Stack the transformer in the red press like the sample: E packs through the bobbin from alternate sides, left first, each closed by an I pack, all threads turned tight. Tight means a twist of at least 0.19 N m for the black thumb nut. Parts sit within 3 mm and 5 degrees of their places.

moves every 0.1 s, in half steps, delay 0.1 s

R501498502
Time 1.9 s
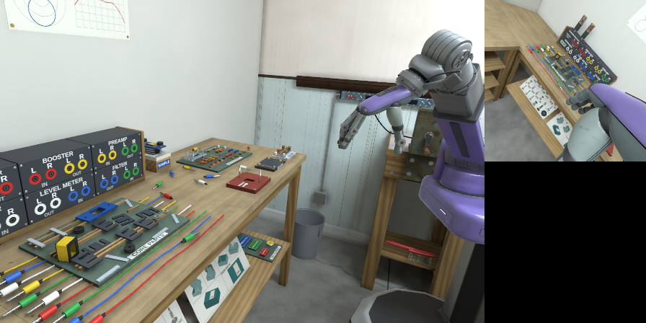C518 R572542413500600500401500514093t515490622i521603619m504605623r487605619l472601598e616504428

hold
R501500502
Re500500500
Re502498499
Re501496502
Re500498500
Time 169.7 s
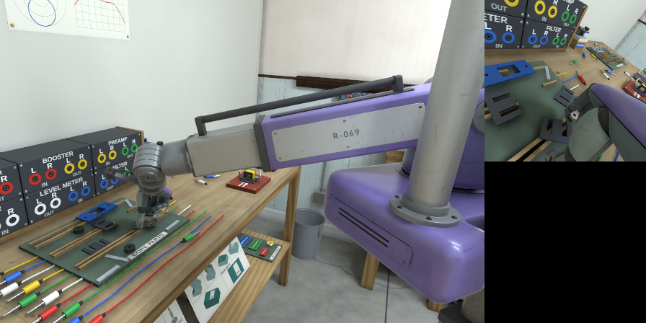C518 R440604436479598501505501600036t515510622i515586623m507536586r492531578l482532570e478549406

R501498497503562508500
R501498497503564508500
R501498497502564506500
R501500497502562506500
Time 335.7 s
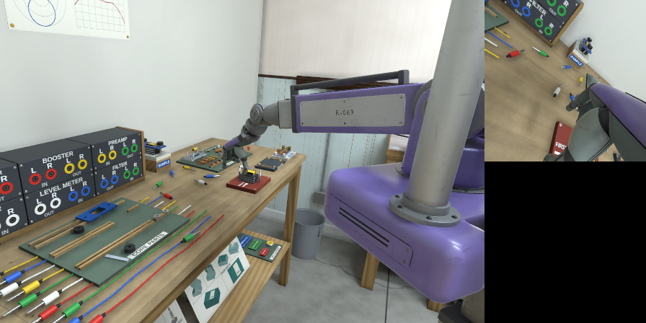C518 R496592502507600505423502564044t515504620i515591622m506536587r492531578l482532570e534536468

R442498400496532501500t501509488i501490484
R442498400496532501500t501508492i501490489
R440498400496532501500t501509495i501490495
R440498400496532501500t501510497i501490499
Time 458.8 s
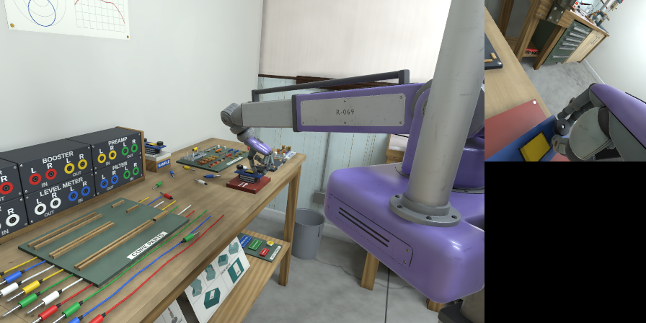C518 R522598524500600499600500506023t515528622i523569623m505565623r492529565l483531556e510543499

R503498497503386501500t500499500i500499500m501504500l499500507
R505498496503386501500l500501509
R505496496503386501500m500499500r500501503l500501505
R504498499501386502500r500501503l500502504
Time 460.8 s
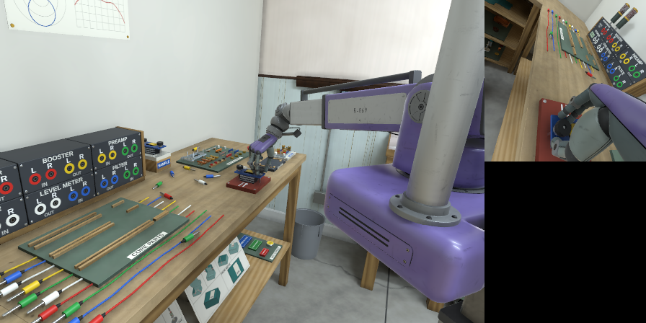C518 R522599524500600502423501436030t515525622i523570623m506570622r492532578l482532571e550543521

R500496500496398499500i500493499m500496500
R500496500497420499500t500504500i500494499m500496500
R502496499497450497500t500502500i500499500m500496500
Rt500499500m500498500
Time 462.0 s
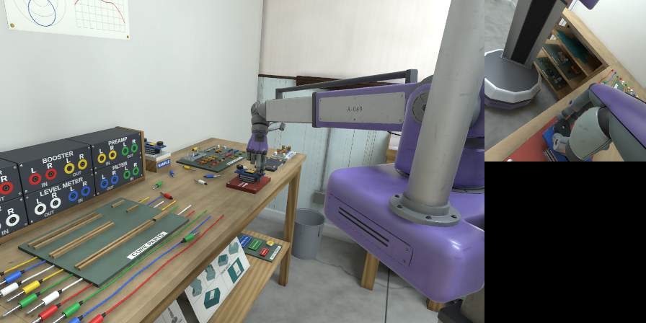C518 R522598524500600500491500400018t515531622i524564623m506564622r492530573l484530563e532544530

Rr500499496l501500497
Rr500499496l500500498
Rr500499496
R502496499500504500500r500500496l500501499
R502496499500524500500
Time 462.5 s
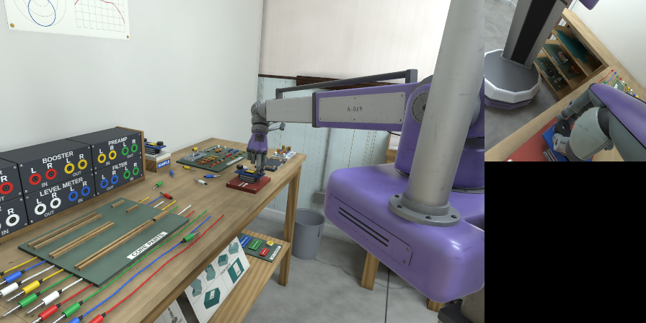C518 R522598524500600500491500400018t515531622i524563623m506564622r492528568l483530559e532544530

R502496499500548500500
R504496499501578502500r500500497l500501499
R504496499501600502500t503511496i499493498m500494498
R504496499501612502500t503511497m500495499
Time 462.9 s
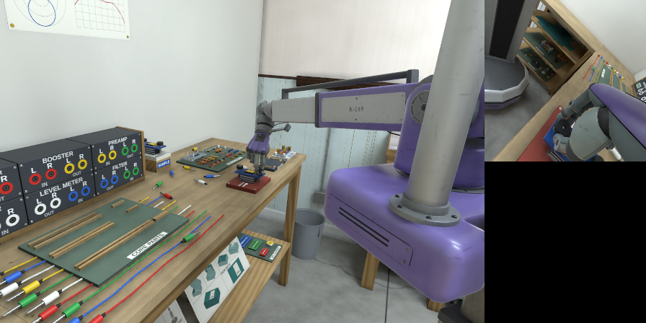C518 R522598524500600500462500407018t514531622i524563623m506565622r492529565l483531557e539543528

R504496499500614500500t503512496m500494498
R503494497500614500500t503513495i498491498m500493497
R503496497501614502500t503515495m499492497
R503496497503614501500i498490498
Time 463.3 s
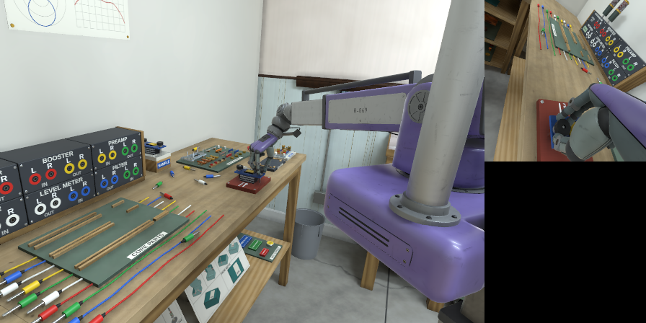C518 R522598524501600499408500460017t515532622i525564623m506565622r492528564l483531556e554543516

R503496497502614499500
R501496497502614499500
R503496497502614499500
R503496497504606499500
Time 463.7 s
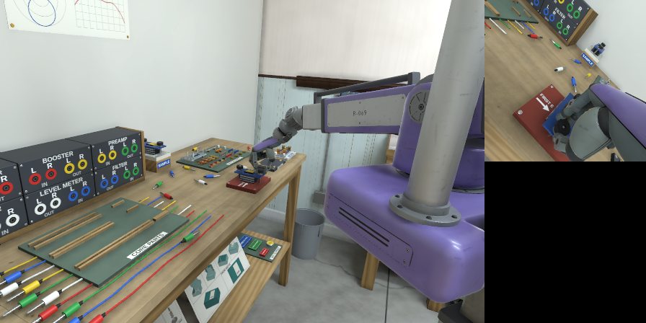C518 R522599524500600498407501536016t515532622i525563623m505564622r492528564l483531556e558542495

R501496497504602499500
R501496497504600499500
R501496497502600499500
R501496497502602499500
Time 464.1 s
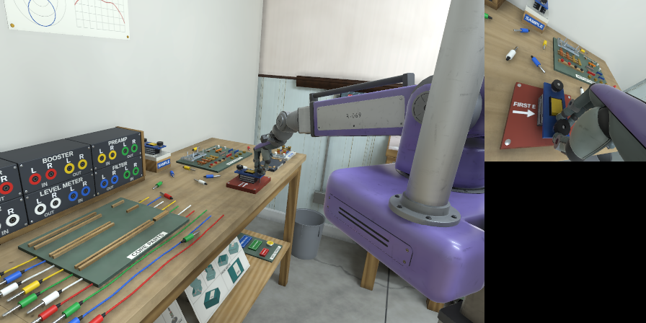C518 R522598524500600499453501588016t515532622i525563623m505564622r492528564l483531556e550542480

R501496497501606497500
R501496497501612497500
R500496500501616497500
R502496499501616496500
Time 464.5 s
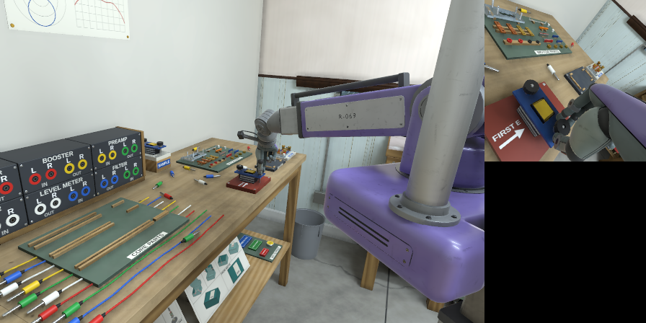C518 R522598524499600499523501597016t515532622i525564623m505564622r492528564l483531556e535542476

R502496499499614496500
R500496500499614496500
R500496500499614498500
R502496499499612498500
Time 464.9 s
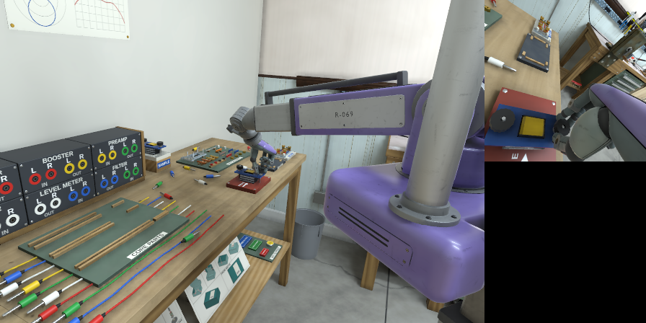C518 R522598524499600500585501552016t516532622i525563623m505563622r492528564l483531556e517543487

R503496501497614499500
R503496501497602499500t501508498i498495499m500497499
R502496499497582499500t500501500i500501500m500501500r500500501
Rt500499500r500500501
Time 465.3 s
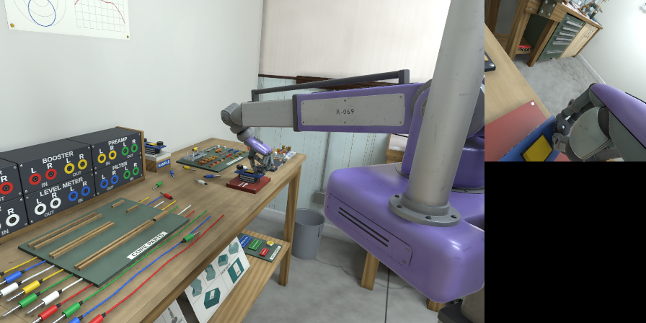C518 R522598524500600500598500480017t515532622i525563623m505564622r492528564l483531556e509543506

R502496499498494501500m500501500r500500499
R502496499500446500500i500501500r500500499
R501498497501410502500t500499500m500501500
R501498497501392502500t500495500i500505500m500505500r500500501
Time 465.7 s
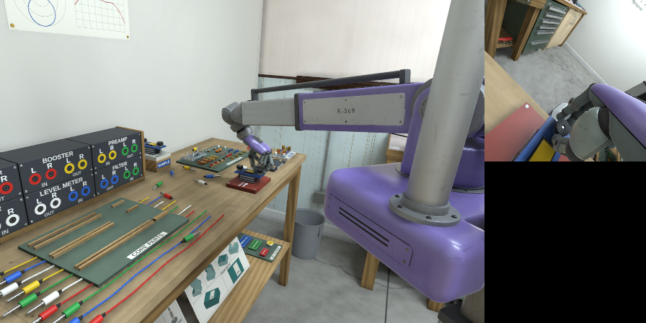C518 R522598524500600500597500476020t515530622i525565623m505565623r492528564l483531556e509543507

R503498497500386500500t500494500i499505500m501507500r499501505l499501504
R503498497502386499500t500496500m501505500r499501505l499500506
R504498499503384501500t500499500i499501500m501501500r499503507l500500510
R504496499503384501500m500498500r500501504l500500506
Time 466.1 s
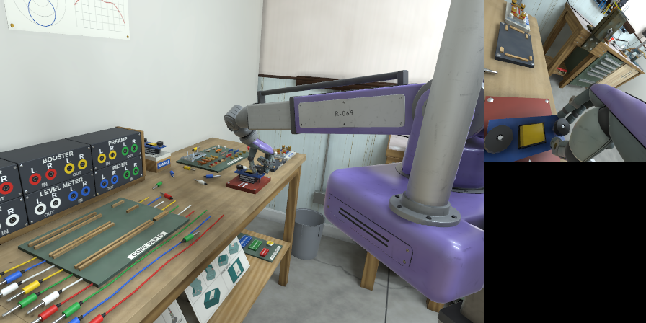C518 R522598524500600499588500548031t515525622i524571623m506572623r492529568l482532560e515543489

R504496499503384501500r500501503l501500506
R504498499503384501500r500501503l500500505
R504498499501386504500r500501503
R504496499501388504500r500500502
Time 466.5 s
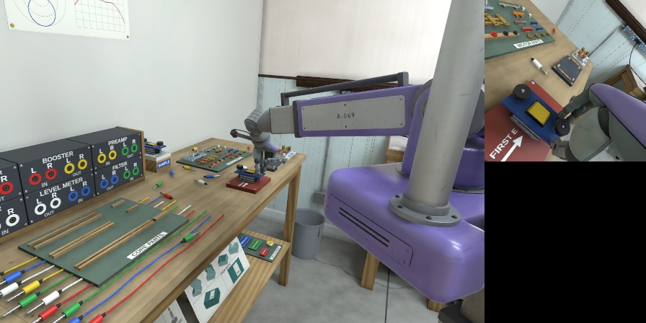C518 R522598523501600499528501596030t515525622i524570623m506570623r492531575l482531567e532542477

R504496501501394504500r500500502l500501502
R505496502503398503500
R503496503501400504500
R503498503501400502500
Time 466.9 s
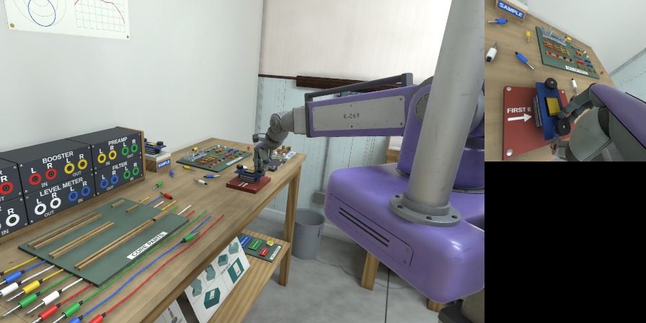C518 R522598523501600499457501590030t515525622i524570623m506570623r492532578l482532570e549542479

R503498503501396502500
R503498503499390503500
R501496502499386503500
R501496504499384503500
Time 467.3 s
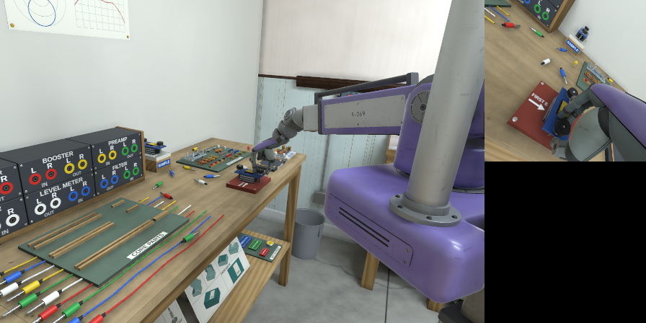C518 R523598523502600500409501541030t515525622i524570623m506570623r492532578l482532571e558542492

R501496502499384503500
R501498504496384501500
R501498502498386501500
R501498502498384501500t500502500i500497500m500499500
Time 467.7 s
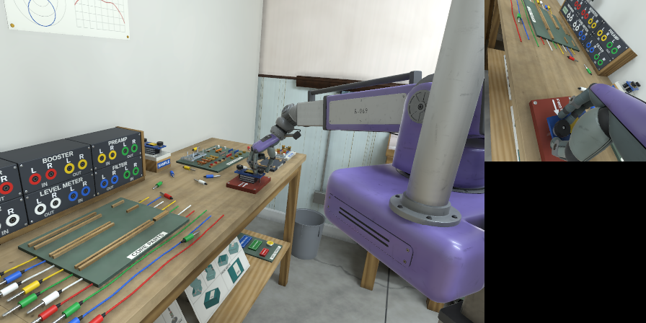C518 R523598524500600501406501465030t515525622i524570623m506570623r492532578l482532571e555543513

R500498500498384501500t500506500i500493500m500496500
R499498503497386499500i500493500m500496500
R500498500497404499500t500505500i500493499m500496500
R500498500499428498500t500505500i500498500m500496500
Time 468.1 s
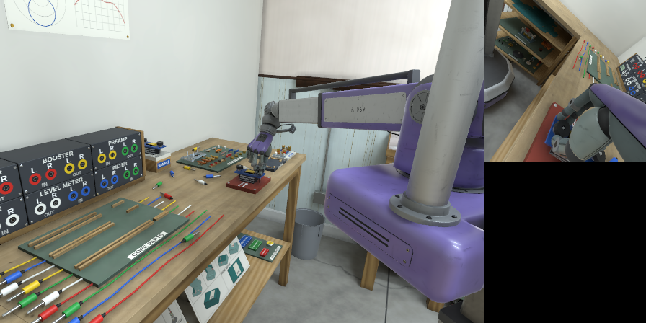C518 R522598524499600501458500409022t515529622i524565623m506567623r492532578l482532571e541543528

R502498499499460498500t500500499m500498500
R500498500499484498500t500506497i499497499m500498499r500499499l501500499
Rt500513496i499492499m500495498r500499496l501500497
Rt500518494i498490498m500493497l502499496
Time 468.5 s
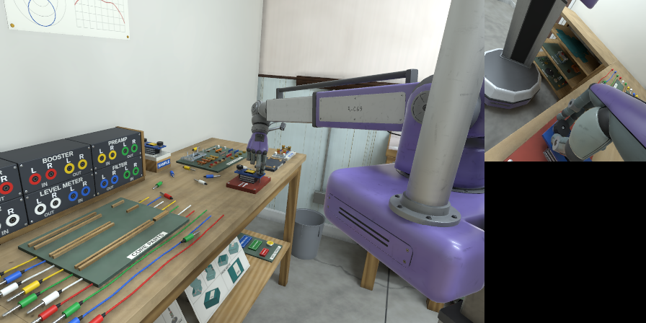C518 R522598524500600500491500400019t516530622i524564623m506565623r492531578l482532570e532543530

R502498499500500500500r500499496l502499496
R502498499500510500500m500492497r500499496l502500496
R502498499500530500500i499491498r500499496l501499496
R502498499500556500500r500499496l501499496
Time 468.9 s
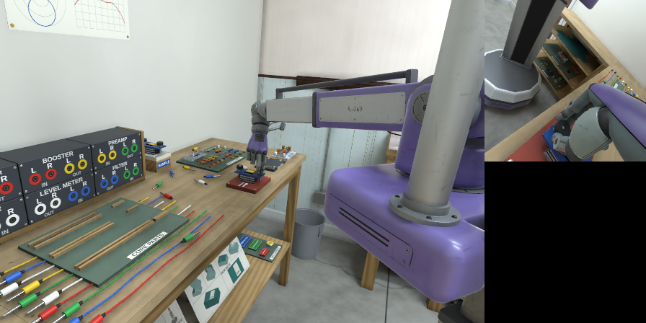C518 R522598524500600500489500401017t516532622i523563623m506565622r492530574l483531565e532544530

R502498499501586502500r500499496l501499496
R502498499501606502500r500499496
R502498499501614502500r500499496l500500498
R502498499500614500500r500499496
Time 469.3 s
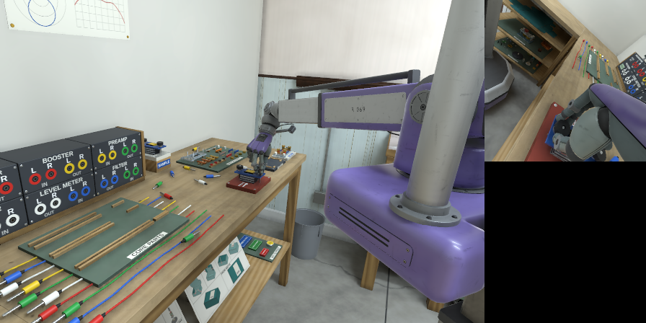C518 R522598524500600500441500419017t515532622i524562623m506565623r492529569l484530560e545543526

R502498499500612500500
R502498499501614502500t502517494r500500497l500501499
R502498499503614501500
R502498499502614499500
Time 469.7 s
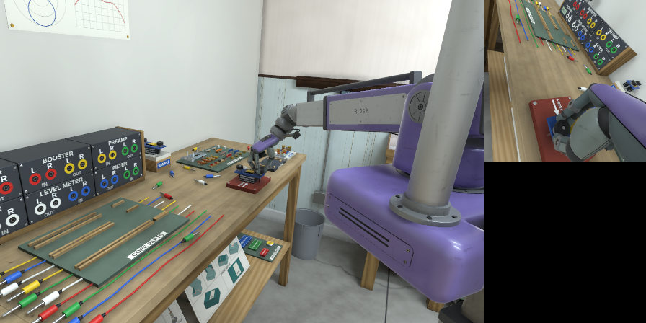C518 R522598524500600499401500484017t515532622i524562623m506565623r492528566l483530558e557543509

R502498499502612499500r499501498l501501500
R502498499502612499500
R502498499502606499500
R502498499502600499500
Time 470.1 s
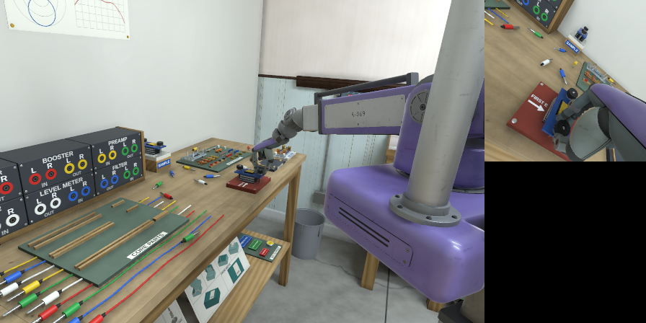C518 R522598524500600499418501558017t514532622i524562623m506565623r492529565l483531557e557542489

R501498497502600499500
R501498497502600499500
R502500499501604497500t503516494m499491496r500500498
R502500499501610497500
